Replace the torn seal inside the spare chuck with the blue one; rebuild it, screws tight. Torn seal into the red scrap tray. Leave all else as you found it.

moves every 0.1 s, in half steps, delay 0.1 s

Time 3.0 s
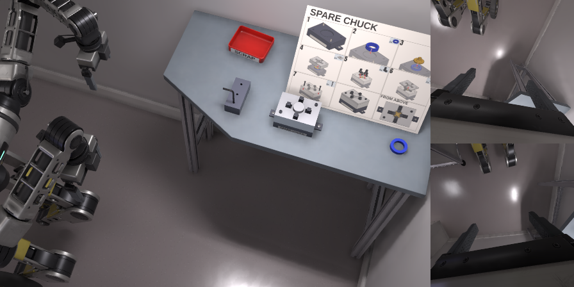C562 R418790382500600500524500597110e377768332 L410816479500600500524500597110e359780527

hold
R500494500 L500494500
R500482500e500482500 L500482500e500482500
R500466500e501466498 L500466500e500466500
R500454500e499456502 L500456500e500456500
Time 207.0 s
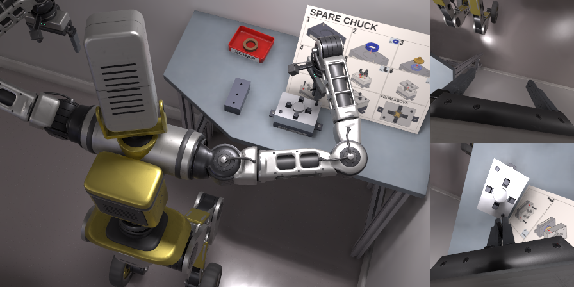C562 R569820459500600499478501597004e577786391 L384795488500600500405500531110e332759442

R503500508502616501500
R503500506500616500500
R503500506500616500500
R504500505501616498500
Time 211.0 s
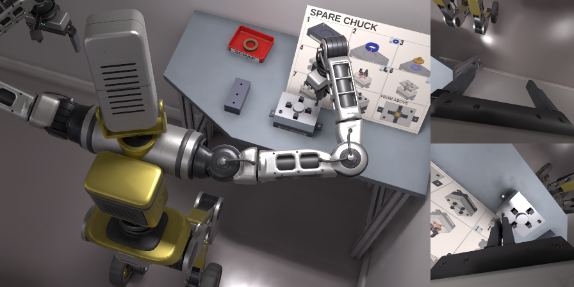C562 R572818458500600501420500440004e576784388 L383795488500600500405500531110e332759442

R498480499
R496460500500496500500
R484456505500476500500
R469464507498452499500
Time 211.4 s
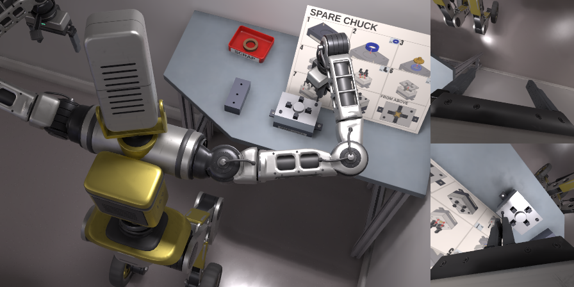C562 R571813458500600501423500437004e576783390 L383795488500600500405500531110e332759442

R455482508498424499500
R443496509500404500500
R436504510499396502500e498492517
R436506510499394502500
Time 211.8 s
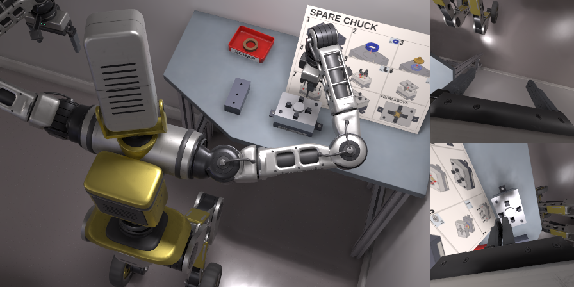C562 R562809459500600500464500407004e576782394 L383795488500600500405500531110e332759442

R436506510500394500500
R436506510500394500500
R435506511499394502500
R435506511499394502500e493492535
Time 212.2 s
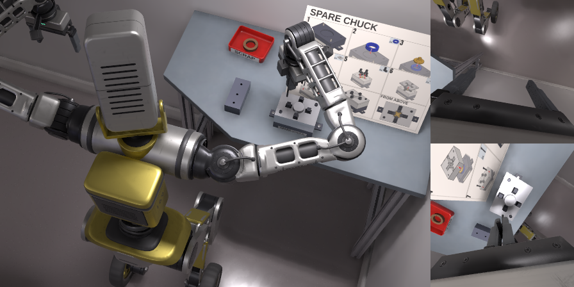C562 R548811462500600500544500410004e575780400 L384795488500600500405500531110e332759442

R435508511500394500500e493494535
R436506510502396501500e489492537
R438506511499396502500
R438506511499394502500
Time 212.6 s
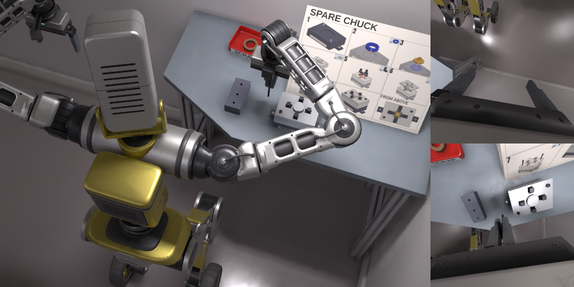C562 R533812464500600500596499471004e573779408 L383795488500600500405500531110e332759442

R435506511500394500500
R436506510500394500500
R436508510499394502500e477494549
R441512510499398502500e478482538
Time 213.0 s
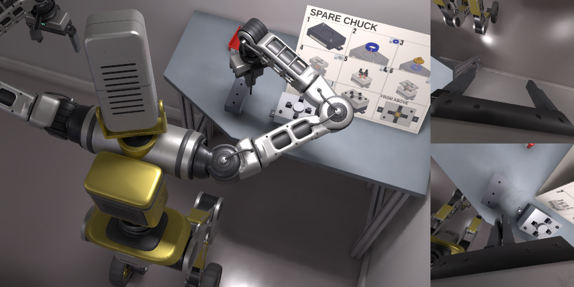C562 R517814467501600499581500558004e568778422 L383795488500600500405500531110e332759442

R451522508502416501500
R463534506502440501500
R480540503499470502500
R495538502
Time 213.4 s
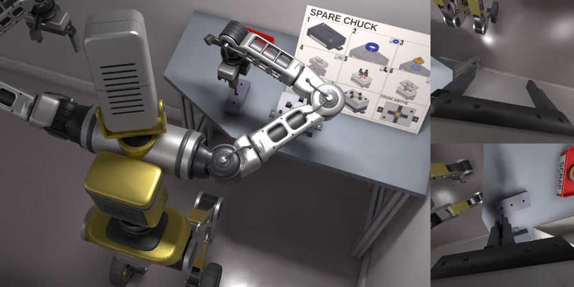C562 R508819468501600500540500592004e565778427 L383795488500600500405500531110e332759442

R500522500500498500500
hold
hold
hold
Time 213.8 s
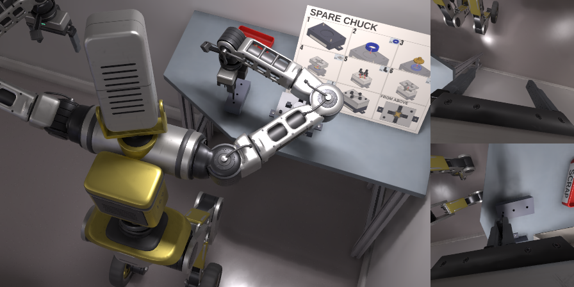C562 R507824468500600500535500594004e565781428 L383795488500600500405500531110e332759442

hold
hold
R502498501
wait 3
R500512500
R500524500
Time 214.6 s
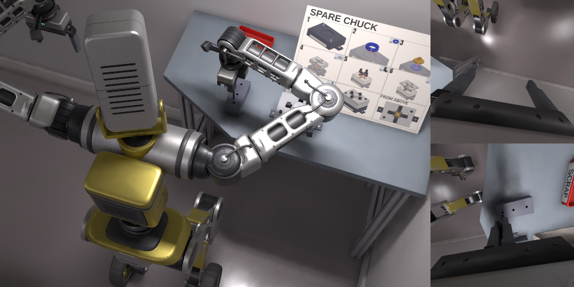C562 R507824468500600500536500593004e566781428 L383795488500600500405500531110e332759442

R500526500
R500520500
R500516500501500498500
R498512499
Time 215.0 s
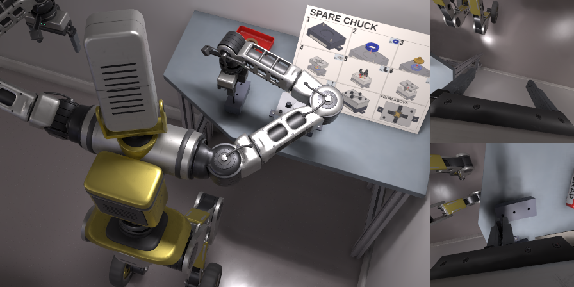C562 R507829468501600500536500593004e566784428 L383795488500600500405500531110e332759442

R498506499
hold
hold
R500514500
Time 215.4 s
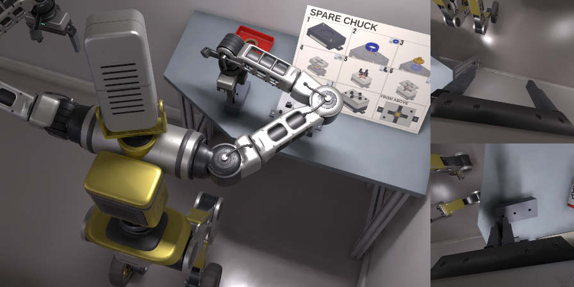C562 R507830468501600500536500593004e566784428 L384795488500600500405500531110e332759442

R500526500
R500530500
R500526500
R500514500
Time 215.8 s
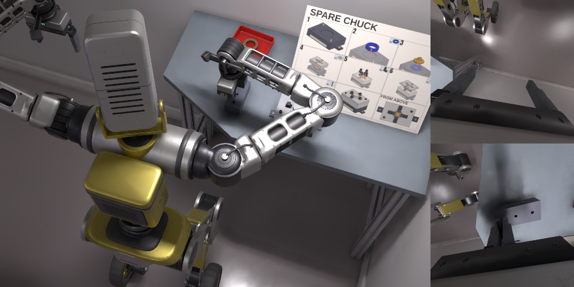C562 R507835468501600500536500593004e566786428 L384795488500600500405500531110e332759442

R500504500
hold
hold
R500500500500500500526
hold
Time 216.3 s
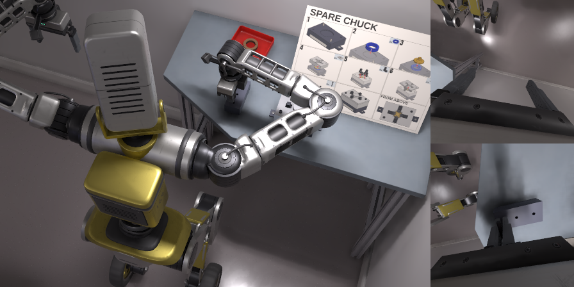C562 R507837468501600500536500593004e566787428 L383795488500600500405500531110e332759442

hold
hold
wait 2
R500484500
R500464500
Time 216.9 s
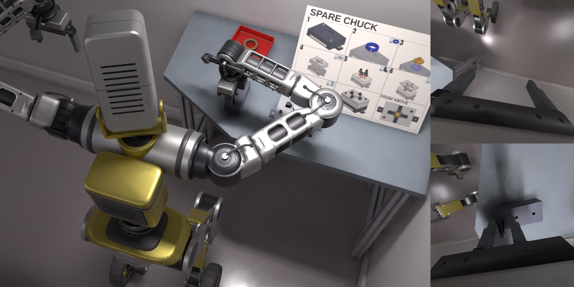C562 R507836468501600500536500593030e566787428 L384795488500600500405500531110e332759442

R500440500e496464500
R498424499500500500507
R493418492
R484418483500500500531
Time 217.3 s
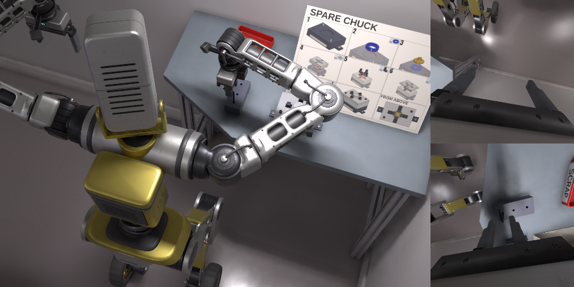C562 R507822468501600500536499593038e565780428 L383795488500600500405500531110e332759442

R474428468
R465442459498500499508e485454503
R470462466e489460499
R482478479
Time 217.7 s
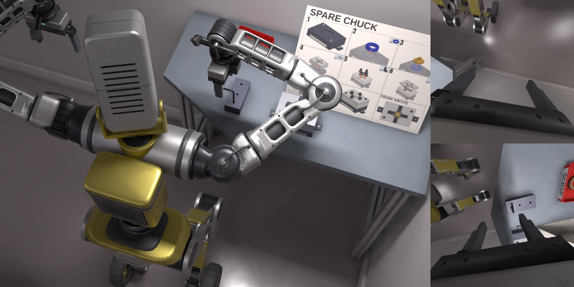C562 R501807461502600500536499593070e563771429 L383795488500600500405500531110e332759442

R492490489499500502500
hold
hold
hold
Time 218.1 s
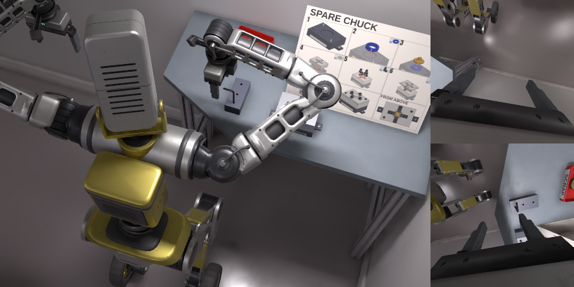C562 R499805459501600500536500593070e562768428 L383795488500600500405500531110e332759442

hold
hold
hold
hold
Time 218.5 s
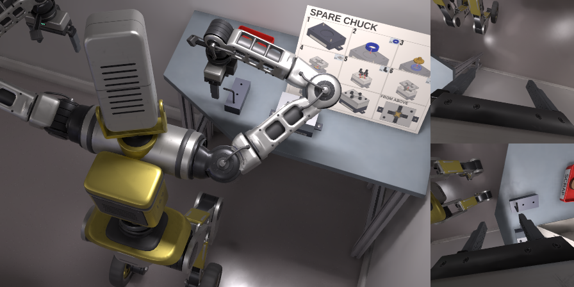C562 R499805459501600500536500593070e562768428 L383795488500600500405500531110e332759442

hold
hold
hold
hold
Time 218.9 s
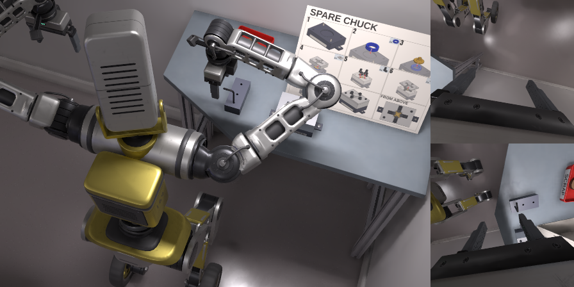C562 R499805459501600500536500593070e562768428 L383795488500600500405500531110e332759442

done
